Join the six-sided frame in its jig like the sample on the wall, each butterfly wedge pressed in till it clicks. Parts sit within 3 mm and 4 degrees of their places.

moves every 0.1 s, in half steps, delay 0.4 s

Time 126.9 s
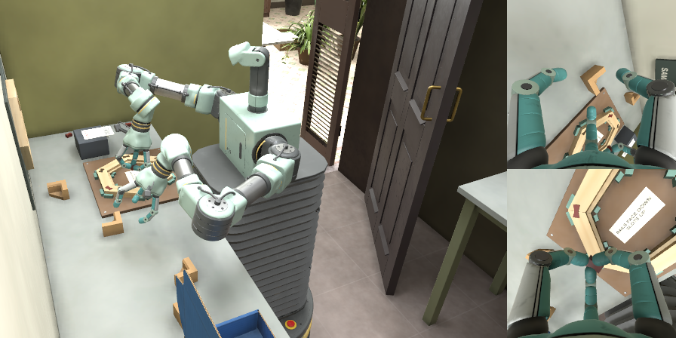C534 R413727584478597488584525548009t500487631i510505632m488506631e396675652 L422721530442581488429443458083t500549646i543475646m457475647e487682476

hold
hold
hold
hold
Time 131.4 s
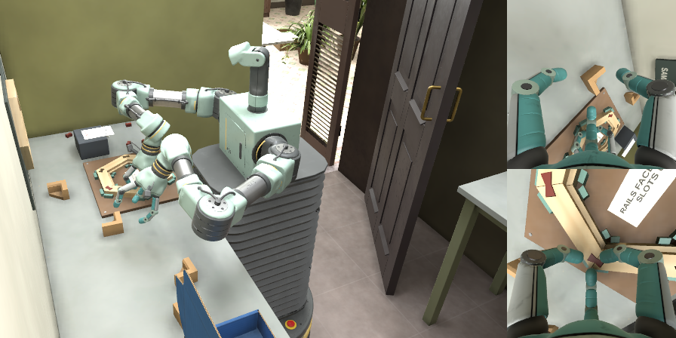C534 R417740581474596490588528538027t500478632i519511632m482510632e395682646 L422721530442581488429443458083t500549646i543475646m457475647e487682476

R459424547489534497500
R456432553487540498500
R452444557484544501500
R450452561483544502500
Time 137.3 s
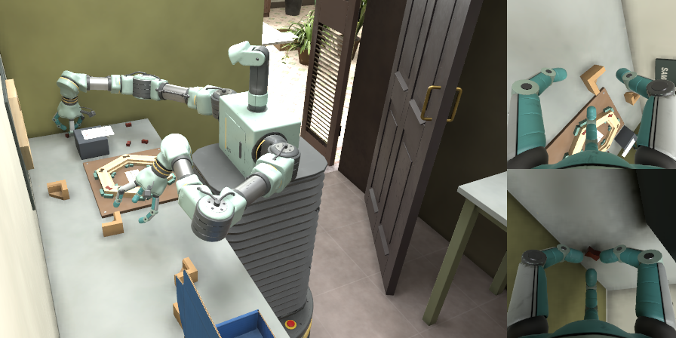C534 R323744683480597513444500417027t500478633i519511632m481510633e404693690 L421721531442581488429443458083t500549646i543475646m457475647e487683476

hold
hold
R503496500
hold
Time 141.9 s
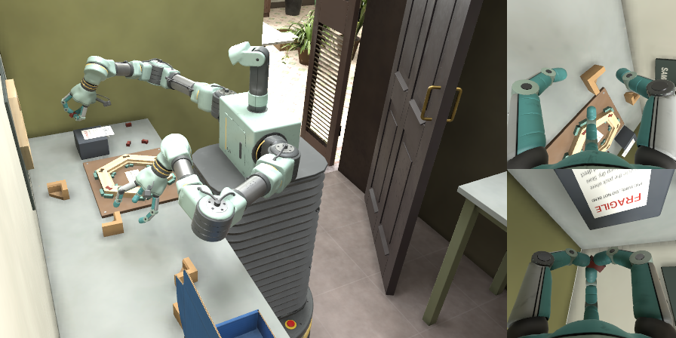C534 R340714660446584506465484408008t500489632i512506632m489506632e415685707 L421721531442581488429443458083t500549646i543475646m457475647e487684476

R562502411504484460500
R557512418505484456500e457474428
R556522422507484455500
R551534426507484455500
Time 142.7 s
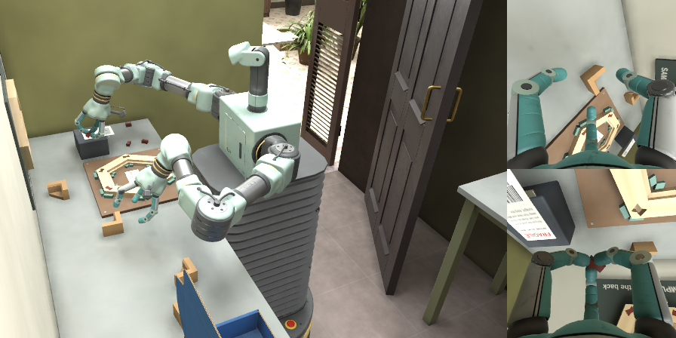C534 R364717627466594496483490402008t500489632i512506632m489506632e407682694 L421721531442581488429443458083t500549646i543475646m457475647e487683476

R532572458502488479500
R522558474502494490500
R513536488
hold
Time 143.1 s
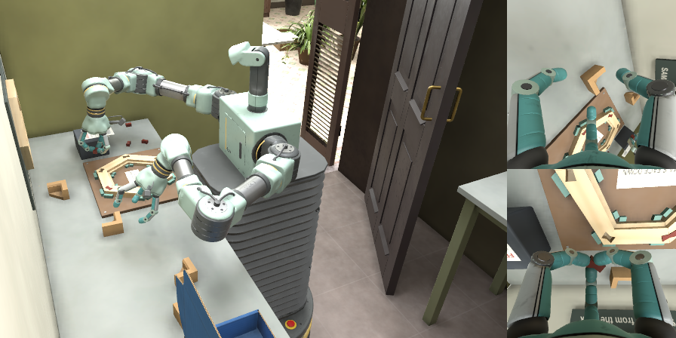C534 R372728616492600499490498401008t500489632i512506632m489506632e401684682 L421721531442581488429443458083t500549646i543475646m457475647e487683476

R503504500
Rt500501500i491499495
hold
hold
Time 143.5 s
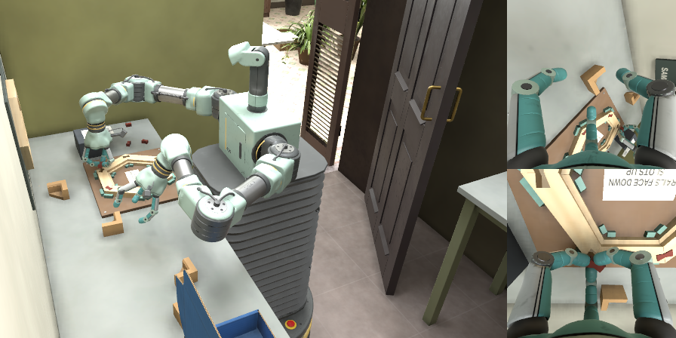C534 R376738611499600500494499400008t500489632i512506632m489506632e399690677 L421721531442581488429443458083t500549646i543475646m457475647e487683476

Rt500502499
hold
hold
hold
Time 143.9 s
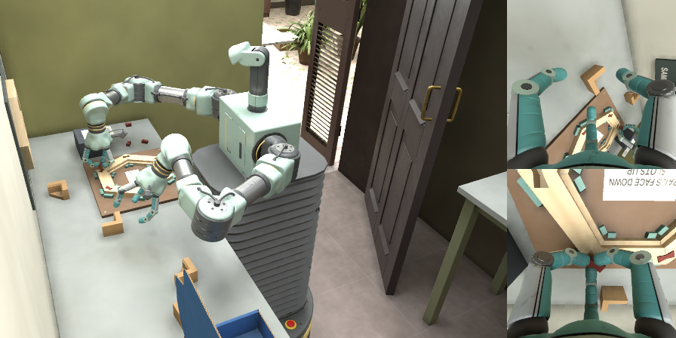C534 R375739611498600499494499400008t500488632i511506632m489506632e399691678 L421721531442581488429443458083t500549646i543475646m457475647e487683476

hold
hold
Rm508499495
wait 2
R500506500501498501500t500501499
R500512500i491498494
R500516500503498500500
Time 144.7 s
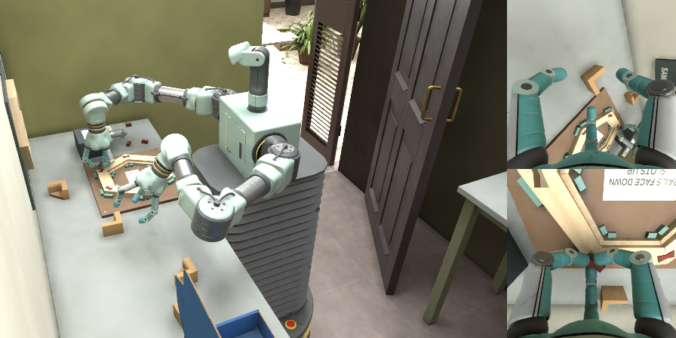C534 R375739611498600499494499400008t500489632i511506632m489506632e399691678 L421721531442581488429443458083t500549646i543475646m457475647e487683476

R503512500
R503508500
R503506500
hold
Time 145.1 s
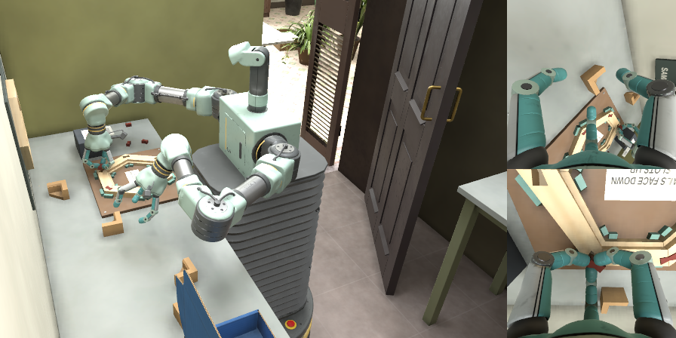C534 R375740611498600500495500400008t500489632i511506632m489506632e399691677 L422721531442581488429443458083t500549646i543475646m457475647e487683476

hold
hold
Ri493499496m506499497
Rt500501500i498500499m502500499
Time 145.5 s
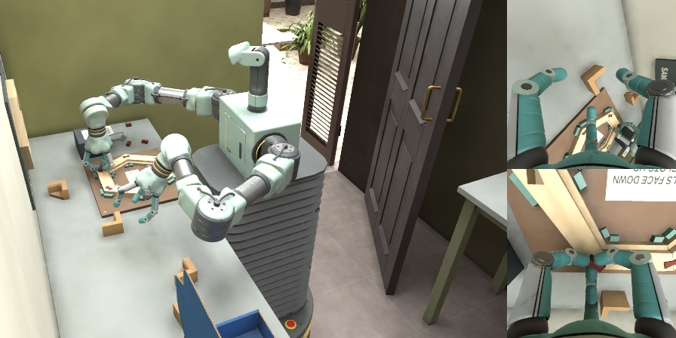C534 R375742611498600501495501400008t500489632i511506632m489506632e399693677 L422721531442581488429443458083t500549646i543475646m457475647e487683476

Rt500499500i501500500m499500500
Rt500498500i502501500m498501500
Rt500496500i503502500m497502500
Rt500495500i504502500m496502500
Ri503502500m497502500
Rt500497500
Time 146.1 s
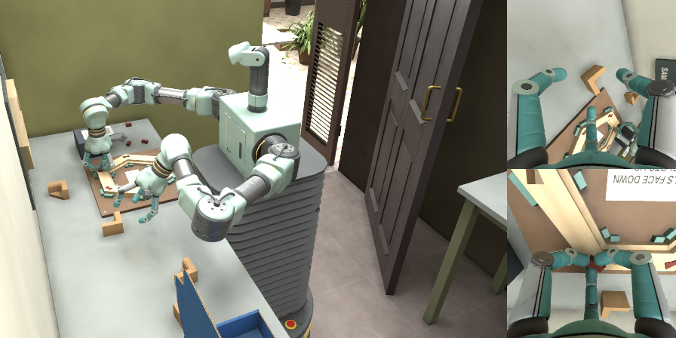C534 R375742611498600501495501400010t500488632i512506632m489506632e399693677 L421721531442581488429443458083t500549646i543475646m457475647e487683476

hold
hold
hold
R503492500t500491500i507505500m492505500
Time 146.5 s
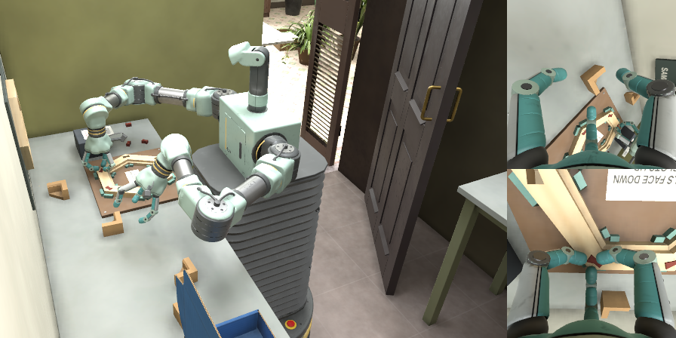C534 R375742611498600501495501400018t500483632i515508632m485508632e399693677 L421721531442581488429443458083t500549646i543475646m457475647e487683476

R503486500
R503480500
R503476500500500503500
R503470500498500507500
R503466500495502513500
R504470502491504522500
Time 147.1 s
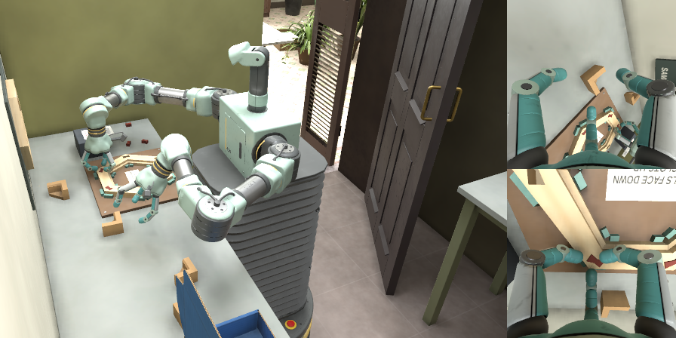C534 R375741612498600501495501400034t500474632i521512632m479512632e399692677 L421721531442581488429443458083t500549646i543475646m457475647e487683476

R506478500486506532500
R507484502483506538500
R507486502485506539500
R506486503483508538500
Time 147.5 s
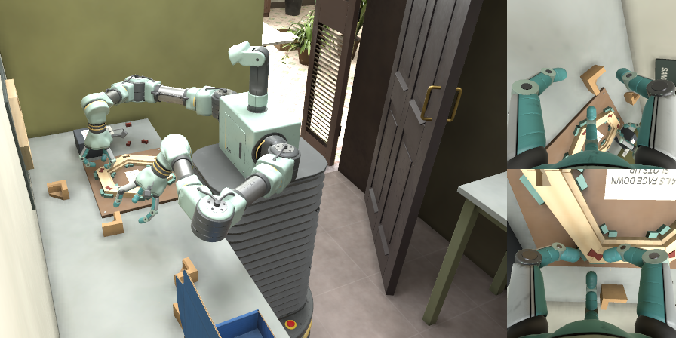C534 R375737612495600500495500400038t500473632i523514632m477513632e399690678 L421721531442581488429443458083t500549646i543475646m457475647e487683476

R506488500482508539500
R507488502482506539500
R507488502483506538500
R506488500487504529500
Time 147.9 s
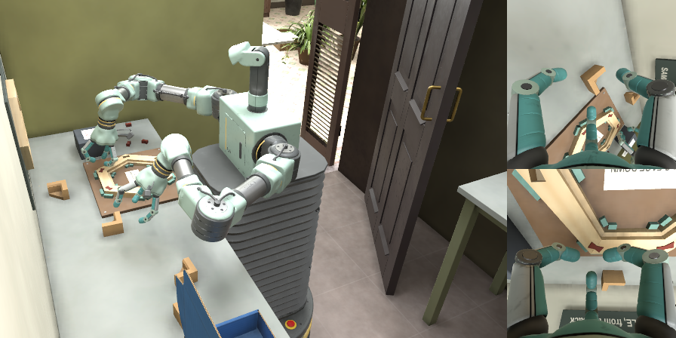C534 R375734612471595491492488401038t500473632i523514632m477513632e402692686 L422721531442581488429443458083t500549646i543475646m457475647e487683476

R503490500490504521500
R503494500494502511500
R503496500
hold
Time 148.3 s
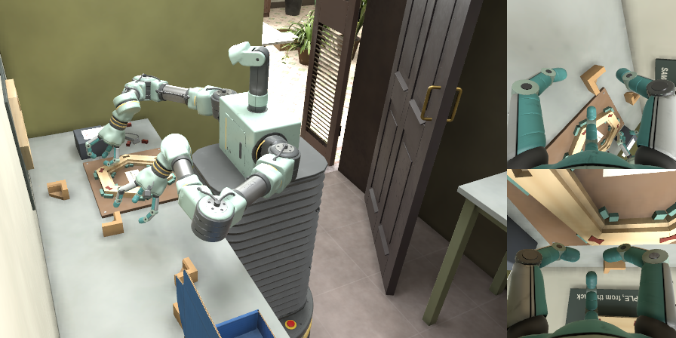C534 R375732612452586484492477403038t500473632i523514632m477513632e404695690 L421721531442581488429443458083t500549646i543475646m457475647e487683476

hold
B497499500
B487496500
B473491500
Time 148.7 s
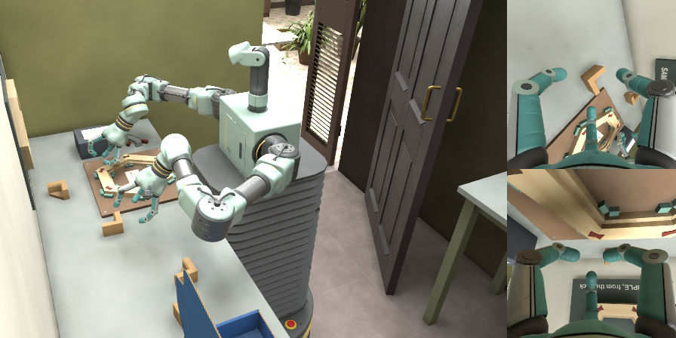C534 R375731612444580480493471404038t500473632i523514632m477513632e405696692 L421721531442581488429443458083t500549646i543475646m457475647e487683476

B459487500
B449484500
B441482500
B438480500
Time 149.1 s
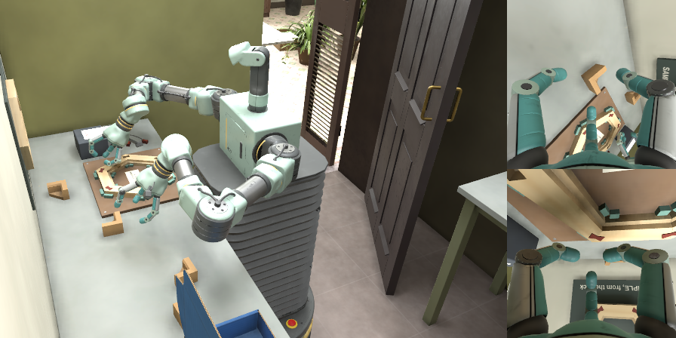C534 R378732614444581481492472404038t500473632i523514632m477513632e409696696 L424722533442581489429444458083t500549646i543475646m457475647e491683479

B439480501
B445482501
B454485500
B465489500
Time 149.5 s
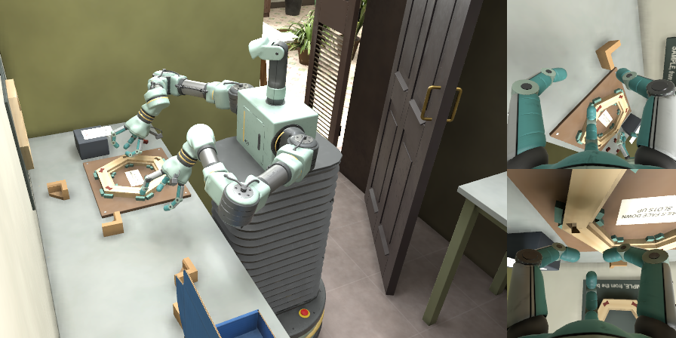C534 R396731632444580480493471404038t500473632i523514632m477513632e426696712 L443721551442580488429443459083t500549646i543475646m457475647e508683496

B479493500
hold
hold
hold
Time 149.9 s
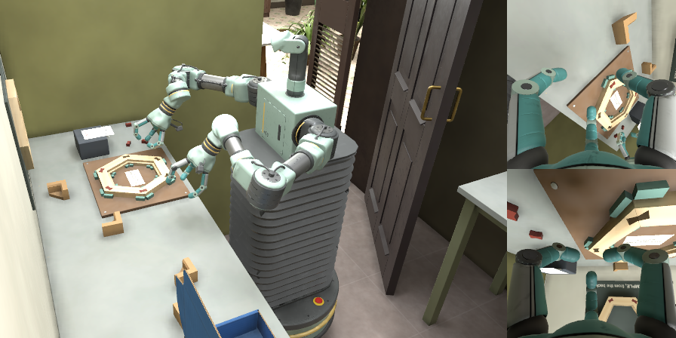C534 R411731646444580480493471404038t500473632i523514632m477513632e440696726 L457721566442580488429443459083t500549646i543475646m457475647e522684510

hold
hold
hold
hold
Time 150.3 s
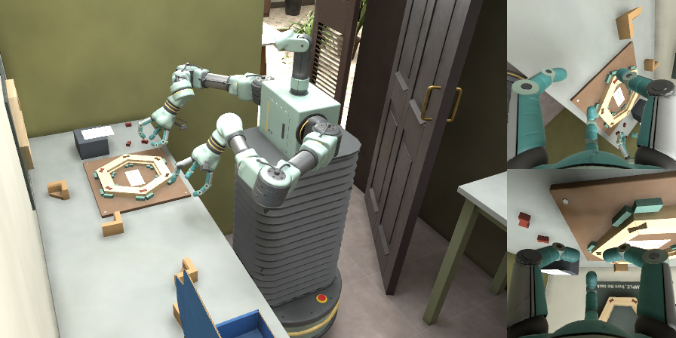C534 R411731647444581480493472404038t500473632i523514632m477513632e441696727 L458721566442581488429443458083t500549646i543475646m457475647e524684512

hold
hold
hold
hold
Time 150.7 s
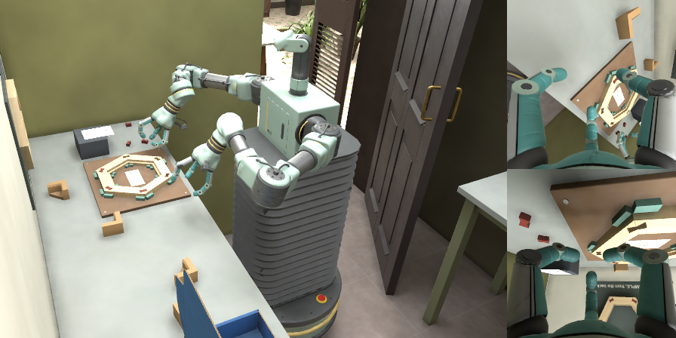C534 R412731647444580480493471404038t500473632i523514632m477513632e441696728 L458721567442580488429443458083t500549646i543475646m457475647e524683512

R500486506
R495478515501502499500
R479482539502508493500
R466494563503514483500
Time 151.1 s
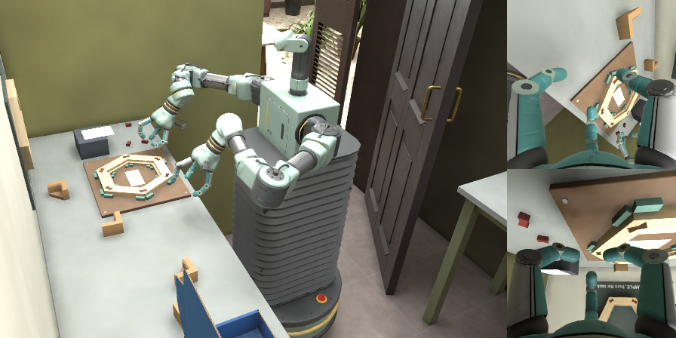C534 R412731647444580480493472404038t500473632i523514632m477513632e441696728 L458721566442581488429443458083t500549646i543475646m457475647e524683512

R453508584506524475500
R450514592509528469500
R447516595512532469500
R447518595513532471500
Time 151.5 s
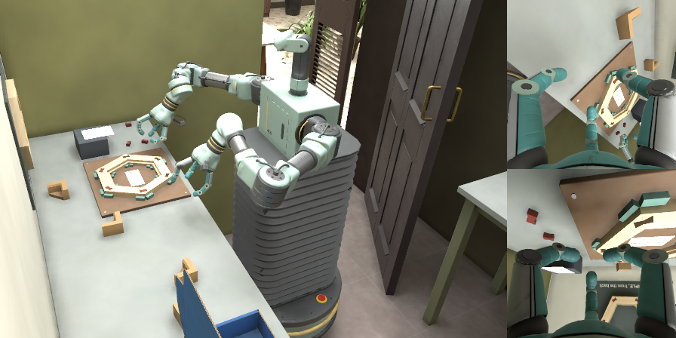C534 R409729651445582482490472404038t500473632i523514632m477513632e442695729 L458721566442581488429443458083t500549646i543475646m457475647e524683512

R447518595515534472500
R448518596516534474500
R448518596518536475500
R447518595519536476500
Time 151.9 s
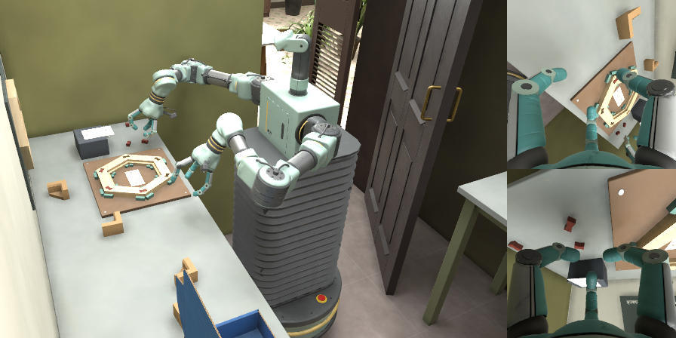C534 R399733670461592497467483407038t500473632i523514632m477513632e446693736 L458721566442581488429443458083t500549646i543475646m457475647e524683512

R447518595520536478500
R447518592520534478500e477472461 Le500502500
R450518589520532481500e477468456
R453518584520528484500e473472448
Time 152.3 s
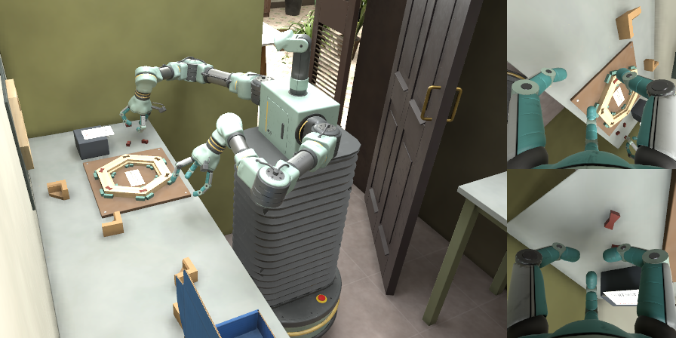C534 R391736685476596511449497414038t500473632i523514632m477513632e446692736 L458721566442581488429443458083t500549646i543475646m457475647e524683512

R466518566516520490500e481488460
R479516542
R492512521503504500500
hold
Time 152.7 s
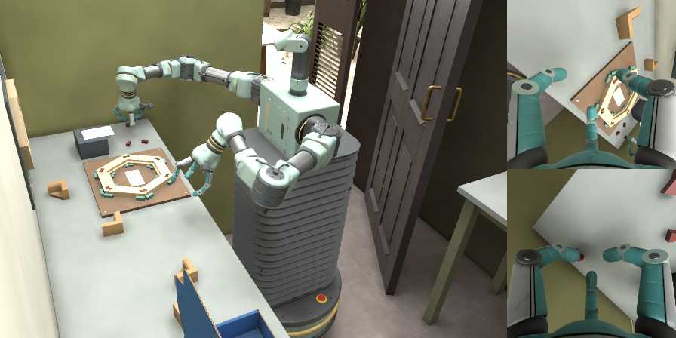C534 R381741704495596528432517429038t500473632i523514632m477513632e442686728 L458721566442581488429443458083t500549646i543475646m457475647e524684512

hold
R501496499501500501500
hold
hold
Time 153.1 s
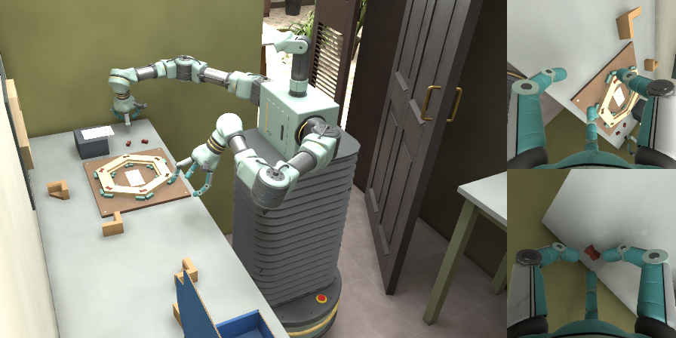C534 R378743709498595531429521433038t500473632i523514632m477513632e441686726 L458721566442581488429443458083t500549646i543475646m457475647e524684512

R504498499
hold
hold
hold
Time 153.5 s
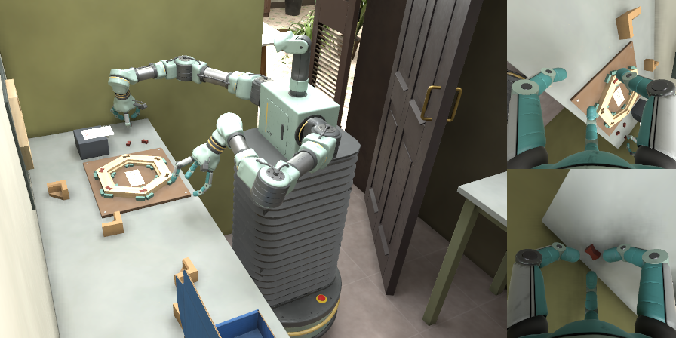C534 R377743710498595532429521433038t500473632i523514632m477513632e440686726 L458721566442581488429443458083t500549646i543475646m457475647e524684512

hold
hold
R503494497
hold
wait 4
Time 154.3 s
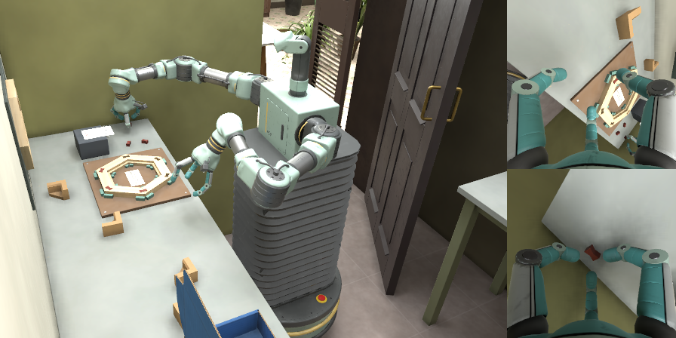C534 R377743709498595532429521433038t500473632i523514632m477513632e440686726 L458721566442581488429443458083t500549646i543475646m457475647e524684512

R507506504t500505500i496498500m504498500
R510514510500498500500
R508524514i496497500
R505526511t500503500i496497500m504498500
R503524509i496497500m504498500
R503516506t500503500i496498500m504498500
Rt500503500i496498500m503499501
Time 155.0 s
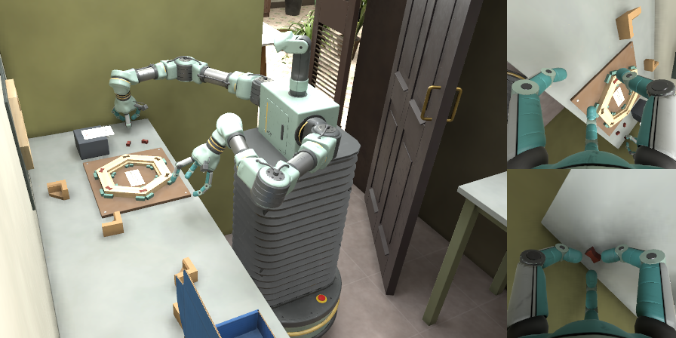C534 R378746711498595532429521433030t500478632i520512632m480512632e441688727 L458721566442581488429443458083t500549646i543475646m457475647e524684512

Rt500503500i496498500m502500502
Rt500504500i496498500m502500503
Rt500504500i500500501
Rt500499500i500500499
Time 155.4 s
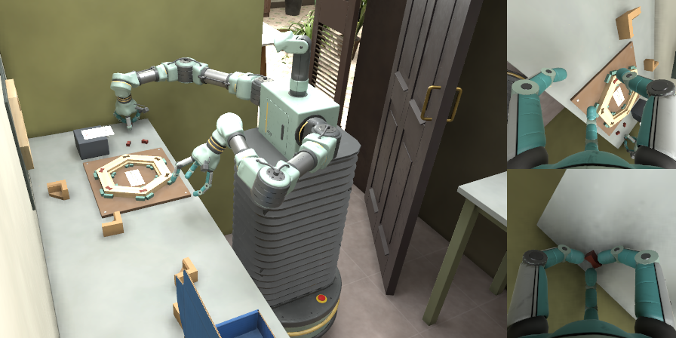C534 R378749712497595532429520432021t500480632i516509632m484508630e441689728 L458721566442581488429443458083t500549646i543475646m457475647e524684512

R503504503i500500499m502500503
R503498503
R504488502m502500503
R504476502m502500503
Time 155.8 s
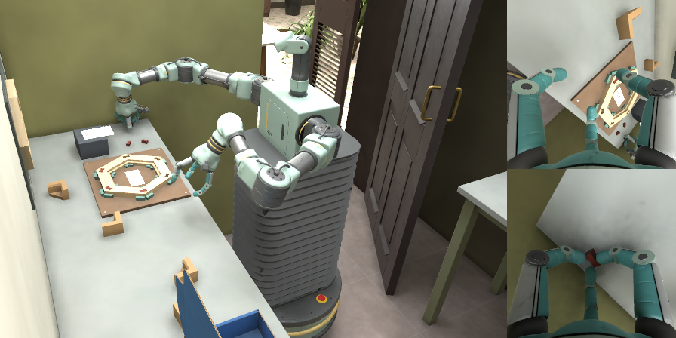C534 R378748712497595531429520432018t500482633i515508633m486507630e441689728 L458721566442581488429443458083t500549646i543475646m457475647e524684512

R504466502m503500502
R504464499m504498500
R504470499m505498500
Rm505497500
Rm504498500
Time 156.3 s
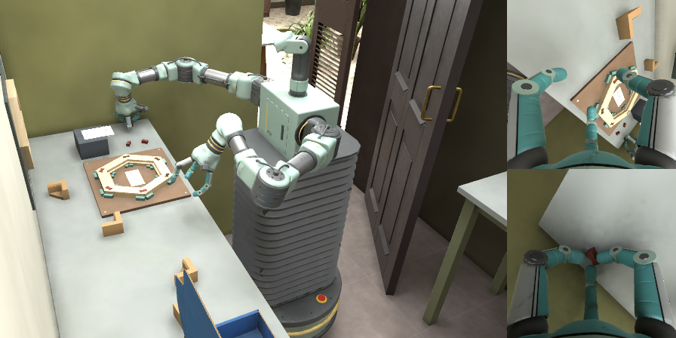C534 R378747712498595532429521432017t500481633i515508633m488506632e441688728 L458721566442581488429443458083t500549646i543475646m457475647e524684512

Rt500502499i498499499m501499499
Rt500505499i495497498m503498497
Rt500506500i496498500m502499500
Ri496498501
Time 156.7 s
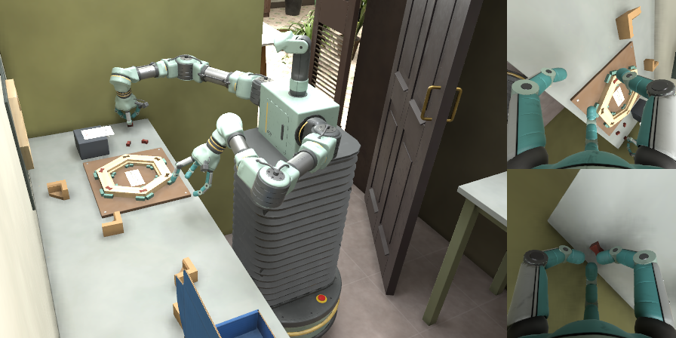C534 R378743712498595532429521433014t500481633i515508633m493504633e442686728 L458721566442581488429443458083t500549646i543475646m457475647e524684512

R504498499t500504501i497498501
R503508500t500505500i496498500
R503518500t500505500i495497500
R503526500t500505500i495497500
